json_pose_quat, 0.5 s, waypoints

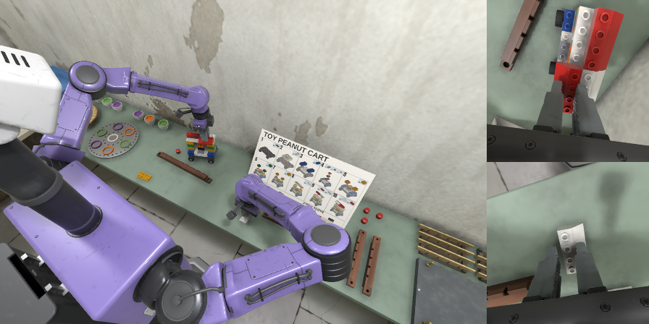R 413 -155 33, 0 1 -100, -3 100 1, 23. L 562 182 152, 0 0 -100, 90 45 0, 17. Base. Camera 80 -372 896, 49 36 -79, 58 -81 0
{"right": {"position": [0.413, -0.155, 0.033], "rotation": [0.001, 0.015, -1.000, -0.003], "gripper": 0.023}, "left": {"position": [0.562, 0.182, 0.152], "rotation": [0.001, -0.526, -0.850, 0.002], "gripper": 0.017}, "base": [0.000, 0.000, 0.000]}

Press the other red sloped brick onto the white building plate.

{"right": {"position": [0.414, -0.155, 0.033], "rotation": [0.002, 0.020, -1.000, -0.002]}, "left": {"position": [0.563, 0.182, 0.158], "gripper": 0.018}, "base": [0.000, 0.000, -0.001]}
